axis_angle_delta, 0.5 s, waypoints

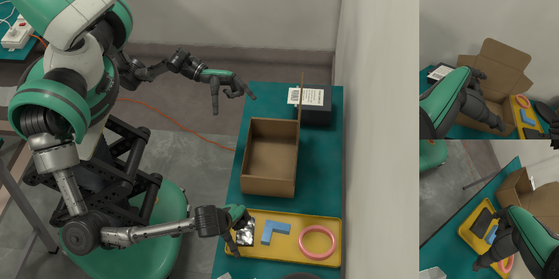R 532 -306 70, 38 -8 -92, -10 99 -13, 72, tips 15 -12 123, 15 106 124, 6 44 74, -10 40 66, -21 39 60. L 482 37 220, 45 -76 -47, -89 -43 -17, 72, tips 15 12 123, 15 -105 124, 6 -44 75, -10 -40 66, -22 -39 60. Base. Camera 682 -970 1236, -18 64 -75, 98 17 -9

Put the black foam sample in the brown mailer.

right position: 1.0 4.7 -1.1; rotation: 0.89 0.37 -0.29 9.0; gripper: 7.2; thumb: 0.0 0.0 0.0; index: 0.0 0.0 0.0; middle: 0.0 0.0 0.0; ring: 0.0 0.0 0.0; little: 0.0 0.0 0.0
left position: 0.0 0.0 0.0; rotation: -0.63 -0.45 -0.63 0.1; gripper: 7.2; thumb: 0.0 0.0 0.0; index: 0.0 0.0 0.1; middle: 0.0 0.0 0.0; ring: 0.0 0.0 0.1; little: 0.0 0.0 0.0
